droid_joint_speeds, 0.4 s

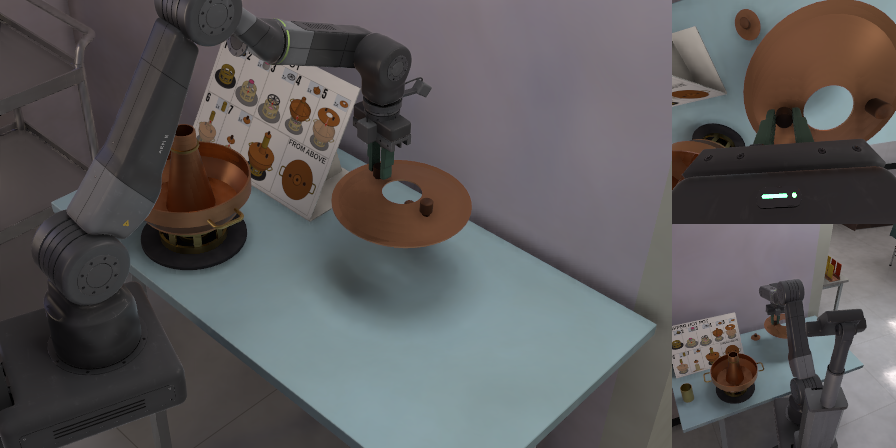R joints -13 43 68 0 69 2, 635 68 240, 0 1 -100, 18 -98 -1, 23. Torso joints 491. Base. Camera -101 -1224 1262, 35 71 -61, 89 -45 0

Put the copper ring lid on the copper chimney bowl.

[-0.36, -0.34, 0.30, 0.00, 0.04, 0.36, 1.00, 0.000, 0.000, 0.000, 0.000]
